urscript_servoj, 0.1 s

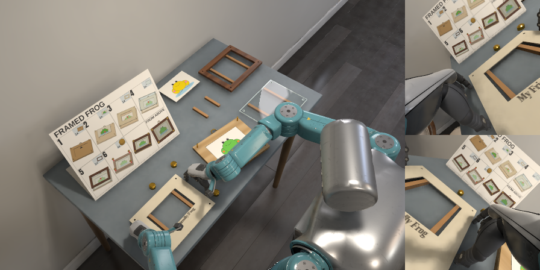R joints 98 -3 -93 82 48 -81 91, 560 108 21, 0 8 -100, 100 -1 0, 55, tips 15 -1 124, 15 94 125, 6 44 74. L joints 116 74 -113 108 67 -46 46, 562 367 22, 0 -8 -100, -100 0 0, 55, tips 15 1 124, 15 -94 125, 6 -43 74. Torso joints 187. Base. Camera 107 610 1234, 38 -46 -80, -77 -63 -1
servoj([1.7190, -0.0543, -1.6200, 1.4310, 0.8364, -1.4197, 1.5939]) # right
rq_move(109) # right
set_thumb([0.015, -0.001, 0.124]) # right
set_index([0.015, 0.094, 0.125]) # right
set_middle([0.006, 0.044, 0.074]) # right
servoj([2.0177, 1.2919, -1.9705, 1.8831, 1.1679, -0.8071, 0.8005]) # left
rq_move(109) # left
set_thumb([0.015, 0.001, 0.124]) # left
set_index([0.015, -0.094, 0.125]) # left
set_middle([0.006, -0.043, 0.074]) # left
set_torso([0.187])
set_base([0.000, 0.000, 0.0000])

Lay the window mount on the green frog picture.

servoj([1.7095, -0.0674, -1.6142, 1.4135, 0.8257, -1.4201, 1.5884]) # right
rq_move(110) # right
servoj([2.0122, 1.2873, -1.9706, 1.8917, 1.1524, -0.8069, 0.8205]) # left
rq_move(110) # left
set_thumb([0.015, 0.001, 0.125]) # left
set_base([0.000, 0.000, 0.0001])
